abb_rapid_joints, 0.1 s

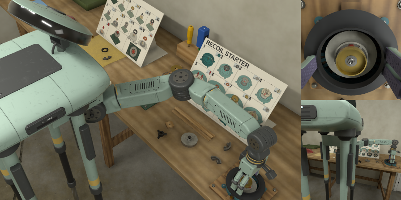R joints 32 104 93 65 76 93 -7, 496 -574 61, 0 0 -100, -100 1 0, 97. Torso joints 617. Base. Camera -210 -851 1163, 46 53 -71, 76 -65 0
MoveAbsJ [31.8,103.9,93.2,65.3,76.1,93.0,-6.6], vmax, fine, tool0;
g_MoveTo 97.4;
Set_torso [617.0];
Set_base [0.0,0.0,0.0];

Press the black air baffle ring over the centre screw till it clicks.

MoveAbsJ [31.7,103.7,93.4,65.5,76.3,92.7,-6.7], vmax, fine, tool0;
g_MoveTo 87.5;
Set_base [0.1,0.0,0.0];
